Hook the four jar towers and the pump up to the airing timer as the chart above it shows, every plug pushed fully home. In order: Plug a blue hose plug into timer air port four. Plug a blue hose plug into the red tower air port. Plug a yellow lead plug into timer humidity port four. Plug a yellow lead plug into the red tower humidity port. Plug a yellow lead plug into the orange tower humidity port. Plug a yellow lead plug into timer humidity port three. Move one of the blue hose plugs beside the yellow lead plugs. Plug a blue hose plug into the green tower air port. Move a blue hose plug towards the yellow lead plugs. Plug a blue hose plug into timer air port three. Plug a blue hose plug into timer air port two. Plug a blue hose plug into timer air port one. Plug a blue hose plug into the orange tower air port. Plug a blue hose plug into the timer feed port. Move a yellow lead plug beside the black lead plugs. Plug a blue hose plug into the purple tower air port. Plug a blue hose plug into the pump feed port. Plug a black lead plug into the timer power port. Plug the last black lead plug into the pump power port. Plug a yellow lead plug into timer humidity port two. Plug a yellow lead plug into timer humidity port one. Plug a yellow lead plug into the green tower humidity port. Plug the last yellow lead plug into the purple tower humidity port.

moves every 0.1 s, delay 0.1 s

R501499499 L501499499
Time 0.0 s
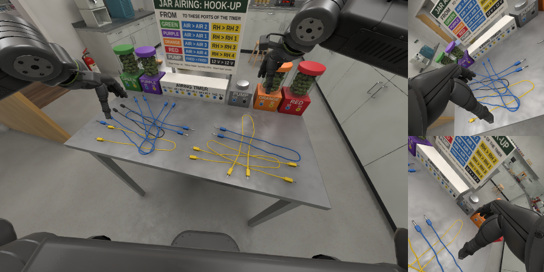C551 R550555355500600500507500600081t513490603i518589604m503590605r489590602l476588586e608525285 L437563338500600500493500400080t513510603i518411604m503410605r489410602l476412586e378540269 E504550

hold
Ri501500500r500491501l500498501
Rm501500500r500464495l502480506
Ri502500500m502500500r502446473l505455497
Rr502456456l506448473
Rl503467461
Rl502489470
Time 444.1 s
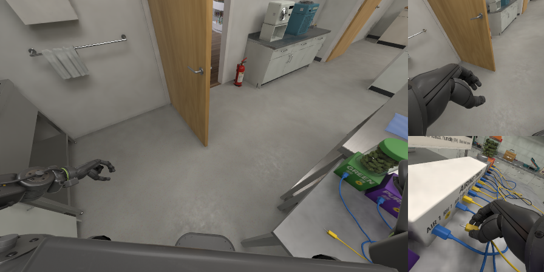C551 R701653253531593520555500417009t510528604i520548606m506550606r491536547l482535542e618566277 L407629313538593501501500400021t512478605i520444606m505444605r492466556l482467550e375536241 E504550

Rt504520492m499489495
hold
hold
R503498500500505500500
R505498502500509500500
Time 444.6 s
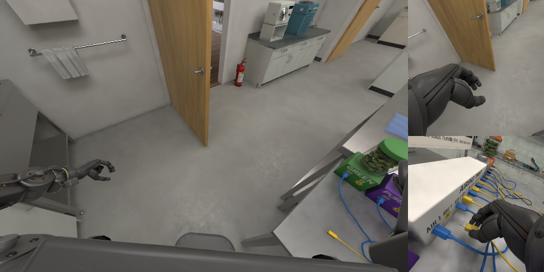C551 R701653252531593520555500417009t511528604i520548606m505550605r491536547l482535542e618566277 L407629313538593501501500400021t512478605i520444606m505444605r492466556l482467550e375536241 E504550

R507498504500513500500t505520492i498490496
R508499506500513500500
R510499507499510500500t505523491i498488495m499488494
R512499508t505526488i497487494m499487493
R510499506t505528487i497485494m499486493
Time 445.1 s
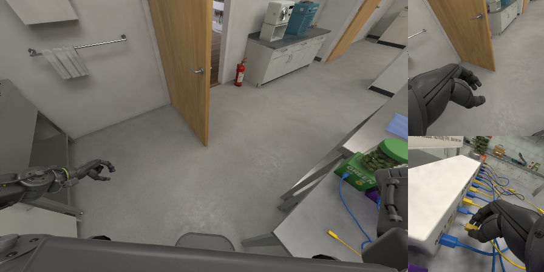C551 R704653254533593515542500409009t512528604i521548606m505550605r491536547l482535542e615574278 L407629313538593501501500400021t512478605i520444606m505444605r492466556l482467550e375536241 E504550

R506500503500501500500
R503500501t504525489i497487494m500488494
Rt503520492i497489496m501491496
hold
hold
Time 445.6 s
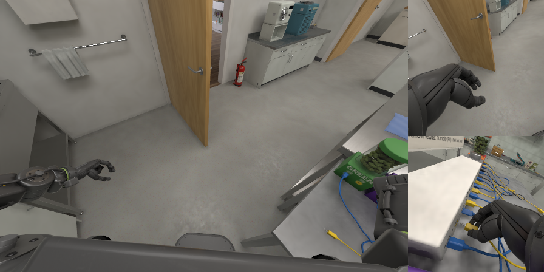C551 R707653256533593514541499409009t513528604i520549606m505549605r491536547l482535542e616577275 L407629313538593501501500400021t512478605i520444606m505444605r492466556l482467550e375536241 E504550

hold
hold
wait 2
R499499499500496500500
R500499500500492500500
R501499501
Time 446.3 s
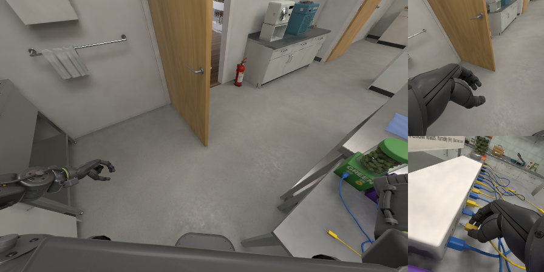C551 R707653256533593515543499409009t513528604i521549606m505550605r491536547l482535542e616577275 L407629313538593501501500400021t512478605i520444606m505444605r492466556l482467550e375536241 E504550

R503500502500495500500
R506499503
R508499504
R507499504
hold
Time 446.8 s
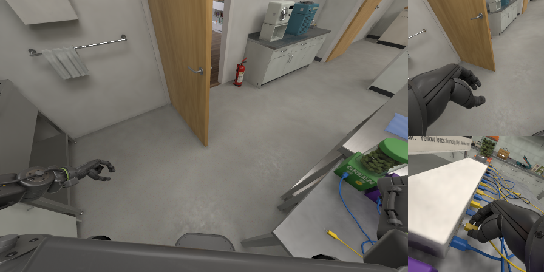C551 R709653257532593516547499412009t512528604i521548606m505550605r491536547l482535542e617576274 L407629313538593501501500400021t512478605i520444606m505444605r492466556l482467550e375536241 E504550

Rt505523490i497488494m499489494
Rt506526488i496486493m499488493
Rt506529487i496485493m499486493
Rm499487493
Rt508533482i498483492m499485492
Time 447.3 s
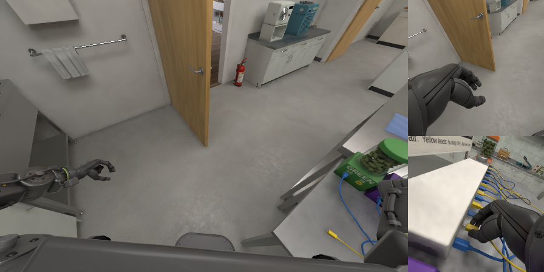C551 R709653258532593516548499412008t511528604i518548605m505549605r491536547l482535542e617577273 L408630313538593501501500400021t512478605i520444606m505444605r492466556l482467550e375536241 E504550

R502501502501504499500t510542471i497477487m499479487
R503502504502506498500t510543470i497476487
R504504504503505496500t510543469i496475486m502478486
R505504504504502494500t509543470
R506503504503498496500
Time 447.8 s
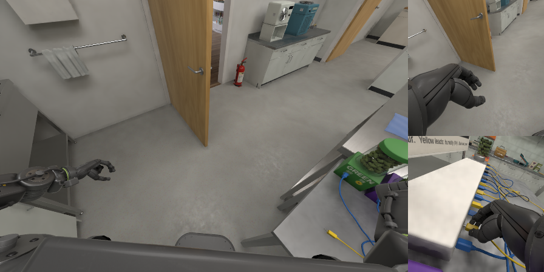C551 R710653259535592516543500410007t511529604i520548605m505550605r491536547l482535542e617579272 L408630313538593501501500400021t512478605i520444606m505444605r492466556l482467550e375536241 E504550

R508501505500497500500
R510500506498499503500e505509482
R509500508498501504500e507510479
R507501508499502502500e504509485
R505503507501501499500
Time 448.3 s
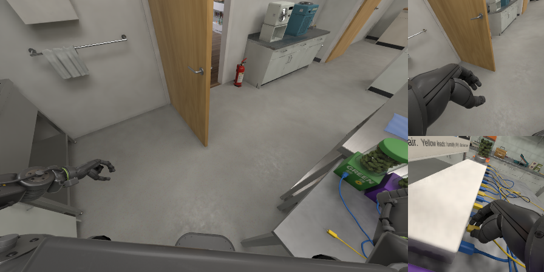C551 R712652260534593516543499410007t507529603i520547605m505550605r491536547l482535542e619581270 L408630313538593501501500400021t512478605i520444606m505444605r492466556l482467550e376536242 E504550

hold
Rt512543470i495477487
hold
hold
E498500
E482499
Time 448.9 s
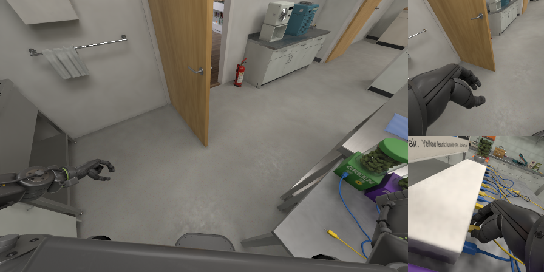C551 R713652260536592516542499409007t507530603i520547605m505550605r491536547l482535542e619582269 L408629313538593501501500400021t512478605i520444606m505444605r492466556l482467550e376535242 E504550

E453498
E417496
E388495
E373494
E375495
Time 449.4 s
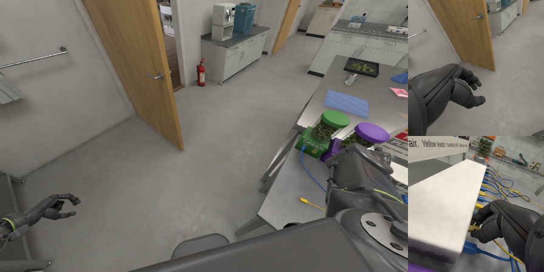C550 R692653329528592527570499429007t507530603i520547605m505550605r491536547l482535542e600583306 L387630277535593514535500406021t512478605i520444606m505444605r492466556l482467550e381536199 E484549

E394496
E428497
hold
hold
hold
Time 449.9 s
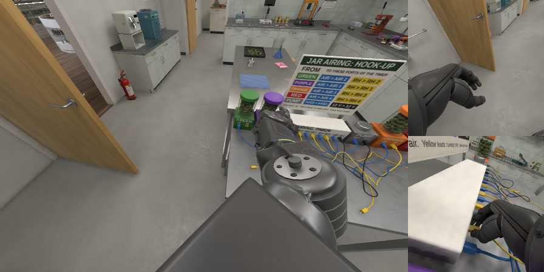C549 R632653402514592537594499467007t507530603i520547605m505550605r491536547l482535542e560583341 L380630222526593527572500431021t512478605i520444606m505444605r492466556l482467550e408536149 E458548

hold
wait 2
R500501503t512541474i496479489m499479488
R501501501t505520492i498490496m500490495
R501500500t500499500i501500500m500499500
R500499500i500501500m500501500
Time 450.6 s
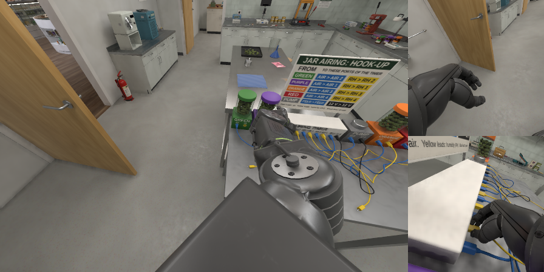C549 R631653403513592537595499468008t507529603i519548605m505550605r491536547l482535542e558582342 L380630221526593528573500431021t512478605i520444606m505444605r492466556l482467550e409536148 E458548

R498489496t500499500i500502500m499502500
R497477489t501499500i500502500m500502500
R495465479t501497500i500503500m500503500
R493458469t501496500i500504500m500503500
R491458461t503498500m500501500r500499504l500499501
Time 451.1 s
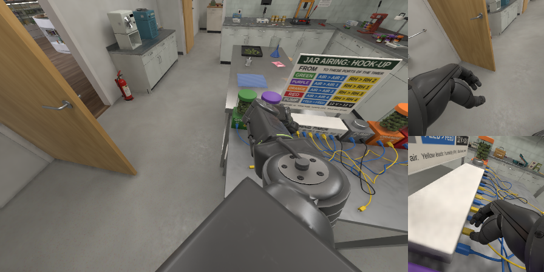C549 R630646399513592538595500468015t507525604i520551605m505554605r491536547l482535542e551575345 L380630221526593527573500431021t512478605i520444606m505444605r492466556l482467550e409536147 E458548

R491461455t504498501i500504500m500501500r500499503l500498504
R491469449t504499501m500501500r500498506l500499503
R491477445r500499504l501499505
R490484442t502500500r500499504
R490489441l501499503
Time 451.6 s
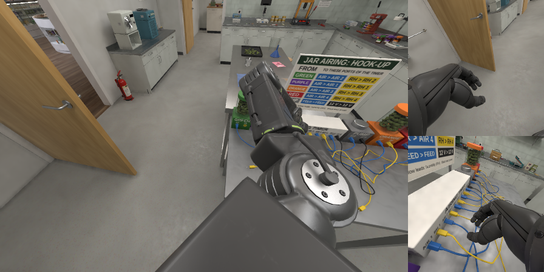C549 R627633383513592538595500468021t511522605i520556605m505556605r491534553l482534546e544549350 L380630221526593527573500431021t512478605i520444606m505444605r492466556l482467550e409536147 E458548

R489491440
R489492440r500500501l500500501
R489493440l500500501
R490493442e532466480
R490494446
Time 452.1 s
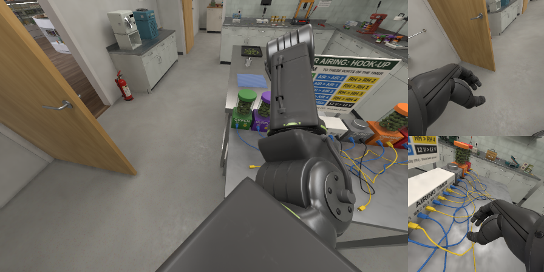C549 R622629358513592537595499468021t512523604i520556605m505556605r492534555l482533550e554528344 L380630221526593527573500431021t512478605i520444606m505444605r492466556l482467550e409536147 E458548

R491495454
R494497468
hold
R499499493
hold
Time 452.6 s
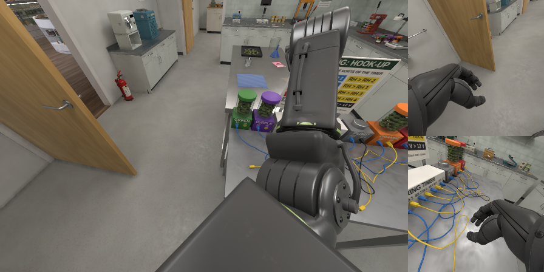C549 R619627344513592537595500468021t512523604i520556605m505556605r492534556l482533550e562520339 L380630221526593528573500431021t512478605i520444606m505444605r492466556l482467550e409536148 E458548

hold
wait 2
R502500499500499500500
R503500498499498499500
R506500497496495497500
R510500495494492495500
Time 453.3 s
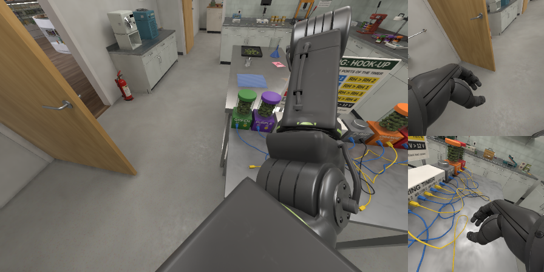C549 R619627344513592537595499469021t512523604i520556605m505556605r492534556l482533550e563520339 L380630221526593527573500431021t512478605i520444606m505444605r492466556l482467550e409536147 E458548

R514501494491488493500
R517501492488484491500
R521501490485481489500e495520510
R523500488482477488500e494524511
R526500486478474487500e493528512
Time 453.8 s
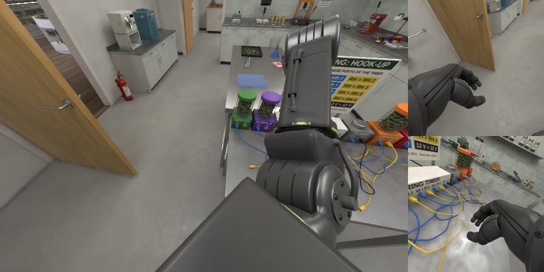C549 R624627341516595527598487486021t512523604i520556605m505556605r492534556l482533550e562525341 L380630221526593527573500431021t512478605i520444606m505444605r492466556l482467550e409536147 E458548

R528500484475471486500e495531511
R529500481472469486500e497534510
R531499478469466486500e499537509
R532498474466464487500e500539508
R532497470462462488500e503543505
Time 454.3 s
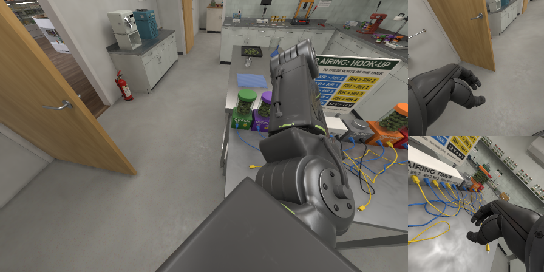C549 R635627334528596503591473532021t512523604i520556605m505556605r492534556l482533550e560536345 L380630221526593527573500431021t512478605i520444606m505444605r492466556l482467550e409536147 E458548

R532496465459461490500e505546503
R531491461457460491500e506547500
R529481465456462491500e501548499
R523466481459464488500e485551501
R512451507463467483500e461559502
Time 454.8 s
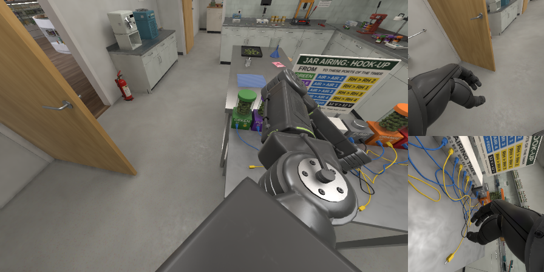C549 R648625320548583472556495583021t512523604i520556605m505556605r492534556l482533550e561554346 L380630221526593527573500431021t512478605i520444606m505444605r492466556l482467550e409536147 E458548

R496446533468467479500e441571498
R478454550470467477500e431584486
R461472556470465478500e429595468
R447494553469465481500e434602447
R439507549470463482500e445603427
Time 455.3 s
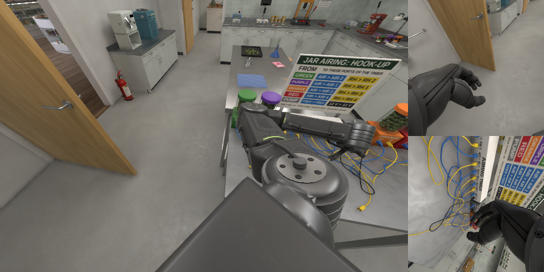C549 R648605330580551469517529594021t512523604i520556605m505556605r492534556l482533550e541582344 L380630221526593527573500431021t512478605i520444606m505444605r492466556l482467550e409536147 E458548

R430501559477459479500e461595412
R414482580489451475500e478580407
R386471597500441477500e492563409
R353479597506434484500e502549412
R326497581506430493500e510539414
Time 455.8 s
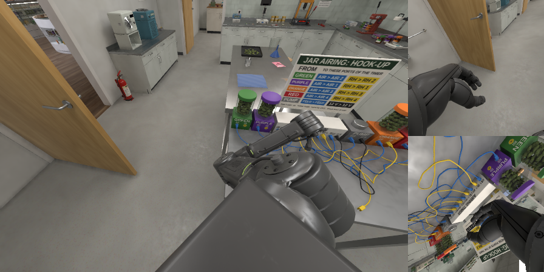C549 R620599359598518512480555581021t512523604i520556605m505556605r492534556l482533550e526616314 L380630221526593527573500431021t512478605i520444606m505444605r492466556l482467550e409536147 E458548

R313514558506431505500e525530423
R319524539504437521500e550520443
R349531524499450539500e575509468
R389533513490465552500e590497491
R425533504479479559500e594486506
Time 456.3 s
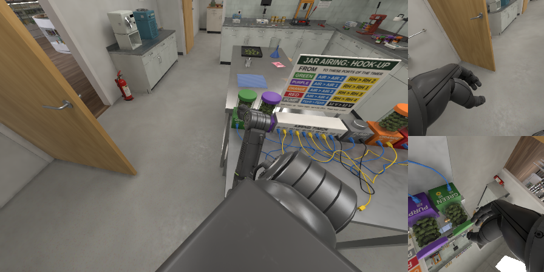C549 R553602387555519581421544543021t512523604i520556605m505556605r492534556l482533550e537628288 L380630221526593528573500431021t512478605i520444606m505444605r492466556l482467550e410536148 E458548

R449529496469488560500e591476514
R461525488460495558500e585468518
R469521481454500553500e577462520
R473516476449504547500e568458521
R476512473448508540500e557457520
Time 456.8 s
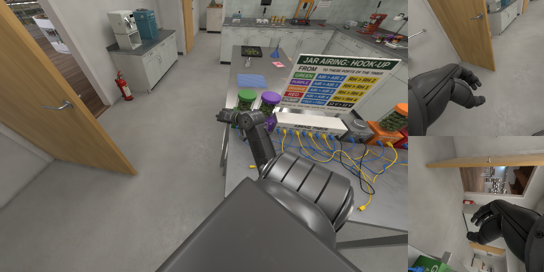C549 R528616385506573568404486524021t512523604i520556605m505556605r492534556l482533550e570620291 L380630221526593527573500431021t512478605i520444606m505444605r492466556l482467550e409536147 E458548

R477508471451511531500e547459519
R476506468456512522500e537462517
R474505465463512514500e529467515
R473505462469511508500e523471513
R474507461474510504500e518475512
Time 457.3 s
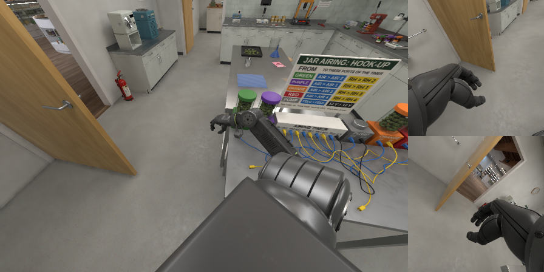C549 R517622372477596514419473552021t512523604i520556605m505556605r492534556l482533550e589605297 L380630221526593527573500431021t512478605i520444606m505444605r492466556l482467550e409536147 E458548

R476507462478509502500e515478510
R480508463481509501500e512480509
R483507465483508501500e511482508
R486507468485507501500e509484507
R489506471488506501500e507487505
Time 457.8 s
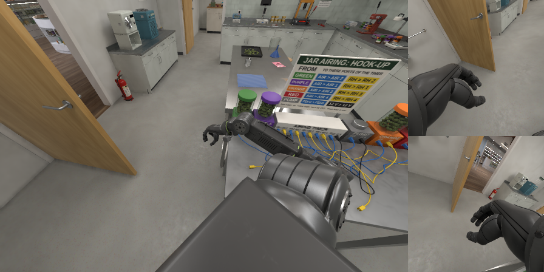C549 R508625356474596488428489568021t512523604i520556605m505556605r492534556l482533550e595596301 L380630221526593527573500431021t512478605i520444606m505444605r492466556l482467550e409536147 E458548

R491505476490505500500e505489505
R494504480492504500500e504491504
R496503485493503500500e503493504
R498502490e502495502
hold
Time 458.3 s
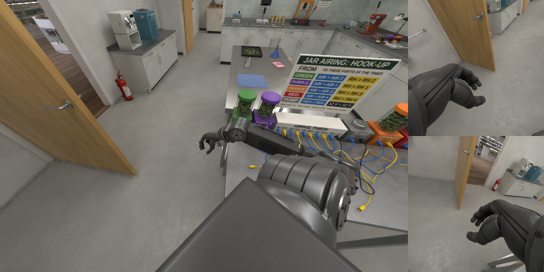C549 R504627346473593477433499574021t512523604i520556605m505556605r492534556l482533550e597592303 L380630221526593527573500431021t512478605i520444606m505444605r492466556l482467550e409536147 E458548

hold
R500500499
hold
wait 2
R508500505500499500500
R518502511500497500500
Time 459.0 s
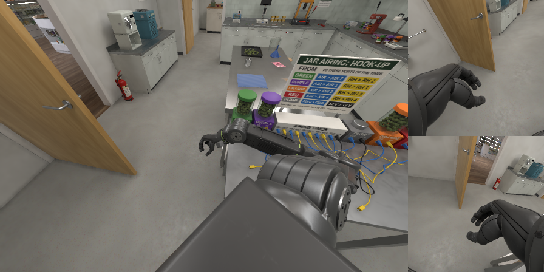C549 R504627345472593475433500574021t512523604i520556605m505556605r492534556l482533550e598591303 L380630221526593527573500431021t512478605i520444606m505444605r492466556l482467550e409536147 E458548

R531505521500494500500
R541507527500492500500
R548508533500491500500
R550508534500491500500
R544507530500492500500
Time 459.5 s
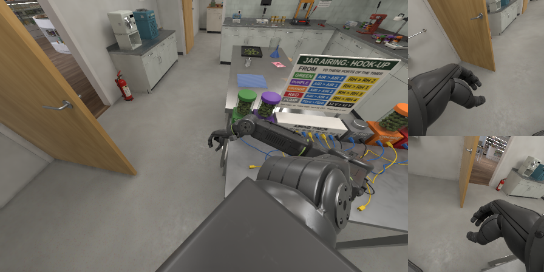C549 R517630354475593472427500568021t512523604i520556605m505556605r492534556l482533550e601587302 L380630221526593528573500431021t512478605i520444606m505444605r492466556l482467550e409536147 E458548

R535505523500494500500
R522503514
R512501507501498500500
hold
hold
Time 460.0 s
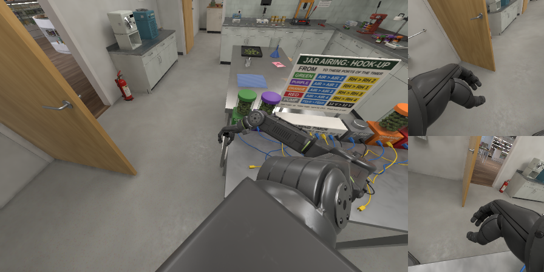C549 R528631361476593471422500563021t512523604i520556605m505556605r492534556l482533550e601586301 L380630221526593527573500431021t512478605i520444606m505444605r492466556l482467550e409536147 E458548

R500500500
hold
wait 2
B497498494
B492493482
B485488468
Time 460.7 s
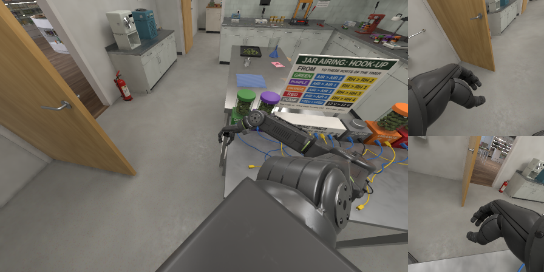C549 R528631362477593471422500563021t512523604i520556605m505556605r492534556l482533550e601586302 L381630221526593527573500431021t512478605i520444606m505444605r492466556l482467550e410536147 E458548

B480485456
B474481445
B470478436
B467476429
B465475424
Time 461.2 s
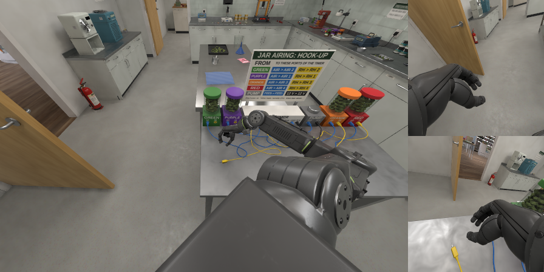C549 R528632361476593471422500563021t512523604i520556605m505556605r492534556l482533550e597587304 L380630221526593527573500431021t512478605i520444606m505444605r492466556l482467550e409536145 E458548

B463474421
B463474421
B464474424
B467476429
B470479436
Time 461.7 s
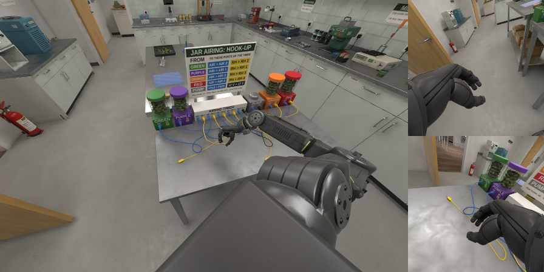C549 R528632362476593471422500563021t512523604i520556605m505556605r492534556l482533550e596587304 L380630221526593527573500431021t512478605i520444606m505444605r492466556l482467550e408536145 E458548

B475482446
B480485457
B486489469
B492493482
hold
